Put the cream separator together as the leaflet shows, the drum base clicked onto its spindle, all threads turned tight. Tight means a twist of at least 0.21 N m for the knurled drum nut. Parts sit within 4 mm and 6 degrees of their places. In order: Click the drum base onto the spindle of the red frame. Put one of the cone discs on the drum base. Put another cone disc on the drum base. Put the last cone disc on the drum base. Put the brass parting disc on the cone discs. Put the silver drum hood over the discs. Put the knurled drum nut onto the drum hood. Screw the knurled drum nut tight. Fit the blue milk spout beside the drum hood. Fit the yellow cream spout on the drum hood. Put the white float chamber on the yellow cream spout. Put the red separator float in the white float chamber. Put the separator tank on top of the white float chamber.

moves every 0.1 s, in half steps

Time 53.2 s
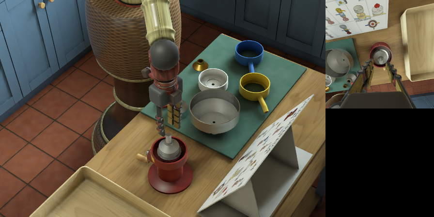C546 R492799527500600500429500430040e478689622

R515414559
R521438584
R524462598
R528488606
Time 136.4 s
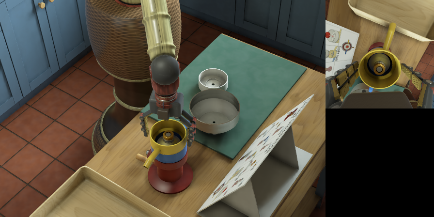C546 R492812525500600500403500525126e478696618

R503440514500498500500
R511440529500496500506
R523452555500494500500
R533470580500492500500
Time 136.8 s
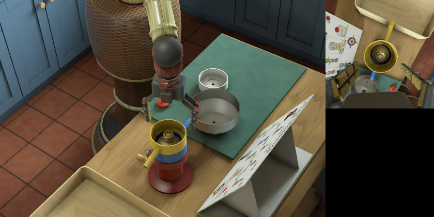C546 R495802533500600500402500521126e479687625

R540492595500492500500
R542506600500492500500
R542520602502492501500
R541526600502490501500
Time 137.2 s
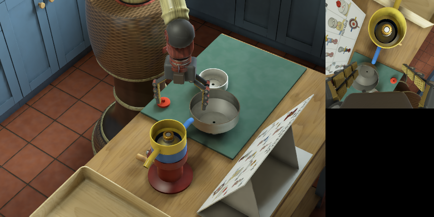C546 R504805553499600499401500515132e482677637

R541530600502490501500
R541530600503492499500
R541534600503492499500
R539536597501492498500
